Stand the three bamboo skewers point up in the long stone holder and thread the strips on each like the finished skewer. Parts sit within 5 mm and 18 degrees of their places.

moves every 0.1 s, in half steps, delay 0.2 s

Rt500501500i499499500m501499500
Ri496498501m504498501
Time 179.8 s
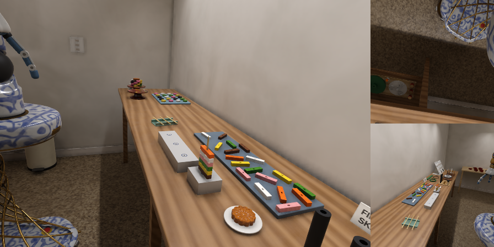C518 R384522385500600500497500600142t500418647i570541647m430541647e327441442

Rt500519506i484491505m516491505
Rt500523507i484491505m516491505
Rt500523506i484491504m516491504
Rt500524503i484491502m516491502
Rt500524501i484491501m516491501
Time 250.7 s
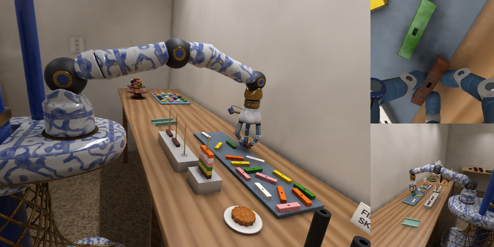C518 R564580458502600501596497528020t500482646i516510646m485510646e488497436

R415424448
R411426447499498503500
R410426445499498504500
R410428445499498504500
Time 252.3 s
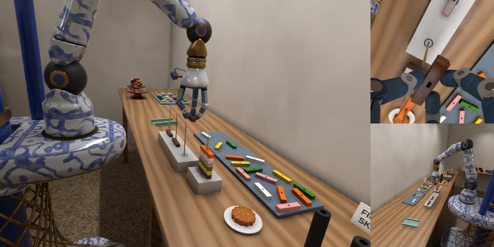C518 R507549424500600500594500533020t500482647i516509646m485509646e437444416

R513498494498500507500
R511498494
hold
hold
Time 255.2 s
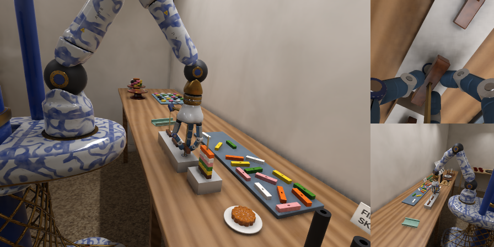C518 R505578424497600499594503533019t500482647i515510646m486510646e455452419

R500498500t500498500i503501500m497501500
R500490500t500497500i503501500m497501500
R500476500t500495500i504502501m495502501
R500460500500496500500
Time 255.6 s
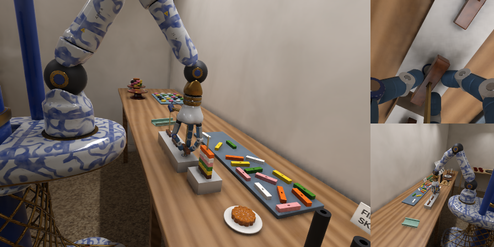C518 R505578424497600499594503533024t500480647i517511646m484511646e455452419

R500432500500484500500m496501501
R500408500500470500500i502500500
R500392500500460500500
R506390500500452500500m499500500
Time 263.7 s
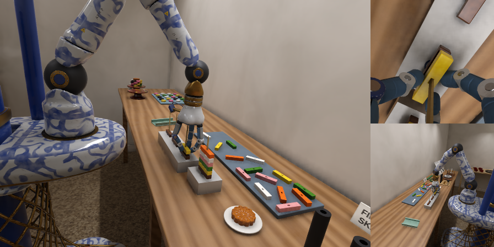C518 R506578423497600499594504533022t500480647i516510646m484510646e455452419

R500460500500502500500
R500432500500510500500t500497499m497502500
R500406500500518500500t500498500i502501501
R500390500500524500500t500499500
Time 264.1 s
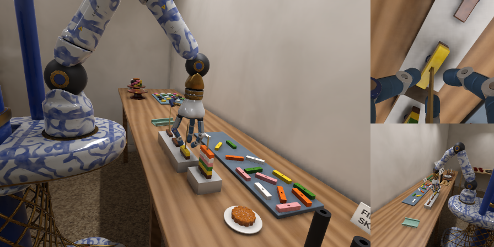C518 R506569423497600499595503530030t500476647i520512646m480512646e449449418

R504390505500528500500
R528416529499532498500m499500501
R556454555499534498500
R570506572500534500500
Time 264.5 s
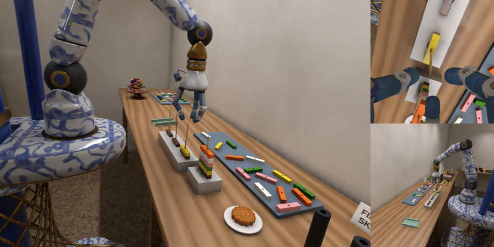C518 R508547425498600500599502510033t500475647i521512647m479513646e438445418

R571548574500530500500
R567570569499528498500
R566582565501528497500
R563586563501528496500
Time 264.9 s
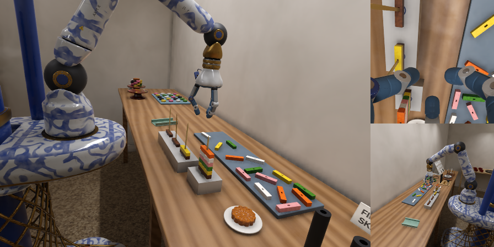C518 R523554440498600500599502487033t500475647i521512647m478513647e454452426

R561584562501528496500
R555580558501526496500
R550572551501522497500
R538554538501516497500
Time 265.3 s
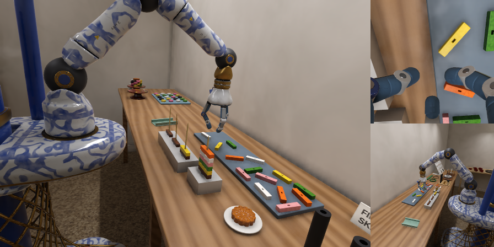C518 R535571454499600500594501467033t500475647i521512647m478513647e469466435

R525534525501512497500
R512516511
R503506503
R500502500499500498500
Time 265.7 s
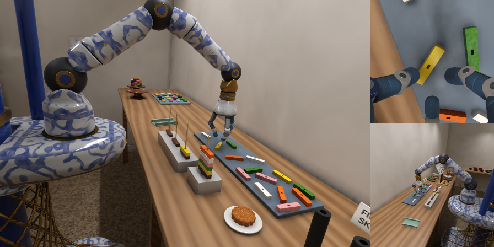C518 R541580460499600500591501458033t500475647i521512647m478513647e475475440

hold
hold
R497512499
R497524499
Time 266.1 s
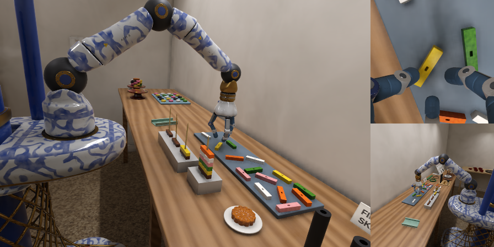C518 R541580460500600500591500458033t500475647i521512647m478513647e474475440

R497534499
R497536499
R499530498
R500524500
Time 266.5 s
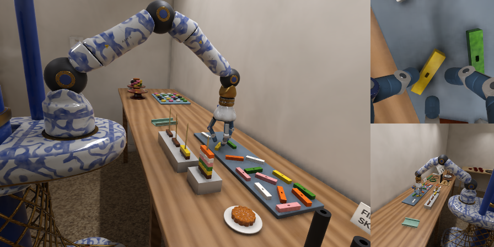C518 R541587460500600500591500458033t500475647i521512647m478513647e476477441

R500512500
hold
hold
R500500500t500505500i496497500m505497500
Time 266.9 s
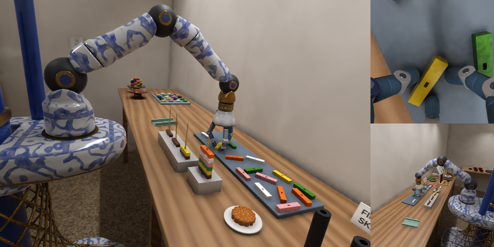C518 R541590459500600500591500458033t500475647i521512647m478513647e477479441

hold
Rt500505500i495497500m505497500
Rt500502499i498499499m503498499
Rt500504499i495497498m505497498
hold
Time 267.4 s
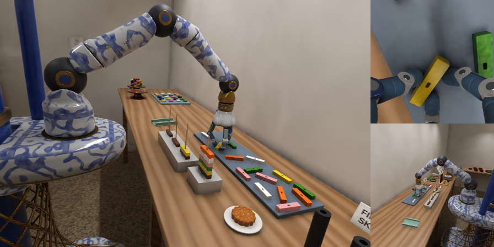C518 R541590459500600500591500458024t500480647i517510647m483510647e477479441

R500490500
R498470501500498500500
R486448502500492500500t500504499m503498499
R465428507501482502500
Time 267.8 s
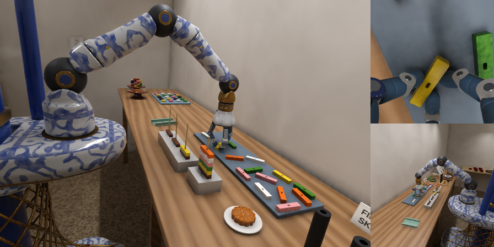C518 R541588460500600500591500458019t500481647i515509646m485509646e476477441

R441418513501472502500
R425414516501464502500
R420414518501460502500
R418414519499458503500
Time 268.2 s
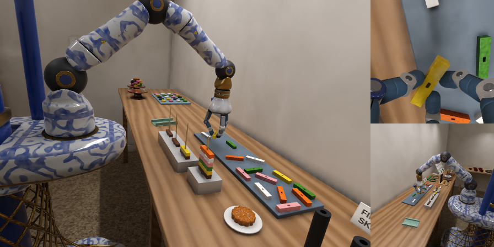C518 R532573461500600500596500473018t500482647i514509646m486509646e465464438

R412420521499458504500
R404430523499456504500
R400448522499458504500t500503498m501497499
R404468521499462503500
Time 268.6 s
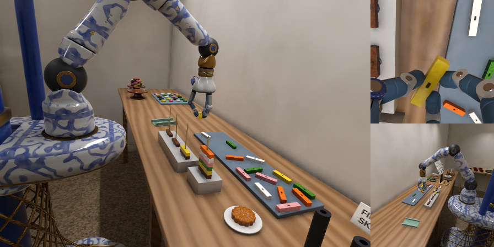C518 R513555466499600500600501504018t500482647i514509646m486509646e448451433

R418484519499468503500
R442496515499478504500
R467500509499488504500t500503499m502498499
R487500504
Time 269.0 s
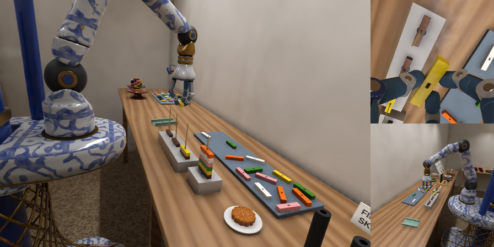C518 R493549470498600499595502531019t500481646i514509646m486509646e437446429

hold
hold
hold
R491502503498498501500
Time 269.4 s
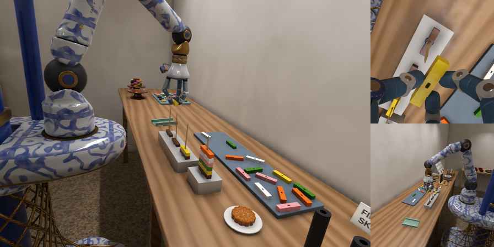C518 R492549471497600499594503533019t500481646i514509646m486509646e436445429

R482502508
R482504508
R487508506
R492512503
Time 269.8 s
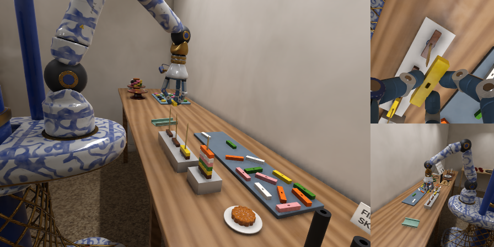C518 R489550472497600498594503533019t500481646i514509646m486509646e435445429

R496514501
R500516500
R500524500
R502544499
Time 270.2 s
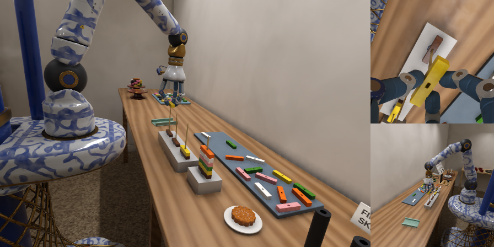C518 R488552472497600498594504533019t500481646i514509646m486509646e436446430

R502566499
R502580499
R501584497500500500500
R501570497
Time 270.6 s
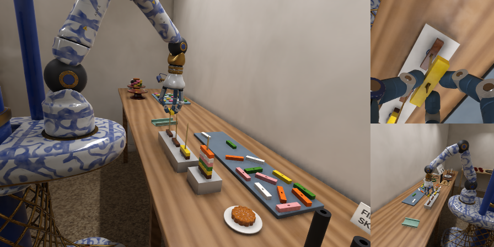C518 R488566472496600498594504533019t500481646i514509646m486509646e443449435

R500550500
R499524498
R499506498
hold
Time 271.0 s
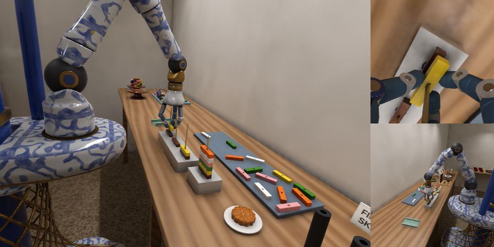C518 R488577472496600498594504533019t500481646i514509646m486509646e449453439

hold
R500500500t500502499i499498499m502499499
R500502500t500501500i500499500m501500500
Rt500499500i501500500m499500500
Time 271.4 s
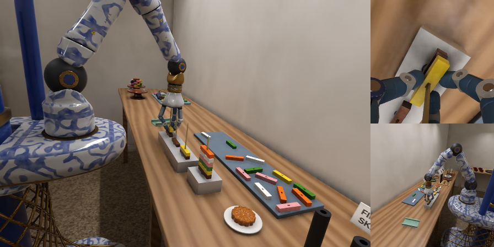C518 R488578472497600498594504533019t500481646i514509646m486509646e449453439

Rt500499500i501501500m498500500
R500498500t500498500i502501500m497501500
R500490500t500498500i503502500m497501500
R500474500t500496500i505503500m495503500
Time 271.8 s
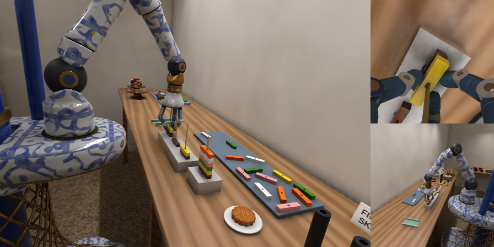C518 R488578472497600498594504533022t500479647i515510646m485509646e449453439

R500456500m495502501
R500428500i504502501
R500402500
R500386500m499501500
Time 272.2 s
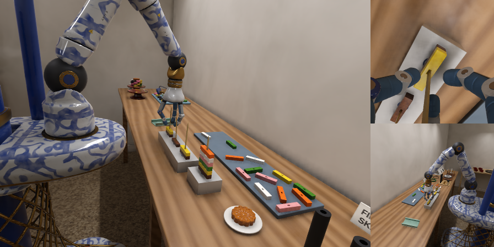C518 R488568472497600498594504533031t500476647i520512646m480512647e444450435

R506384498500502500500
R539404496
R574436495500500500500
R601486494500502500500
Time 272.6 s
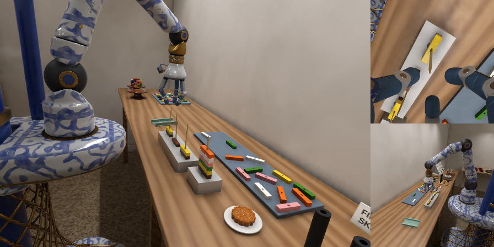C518 R491545472497600499595503533033t500475647i521513647m479512647e435445429

R614526494499502498500
R611554493
R605570493501500497500
R602578491
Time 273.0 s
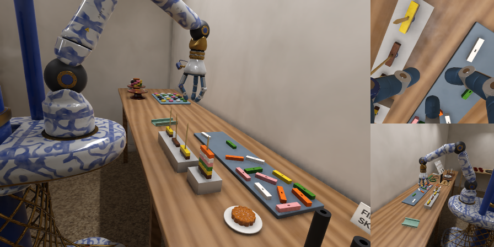C518 R514547470497600499595503532033t500475647i521513647m479513647e450452434

R601580492
R599580495501502496500
R599580495
R592574493
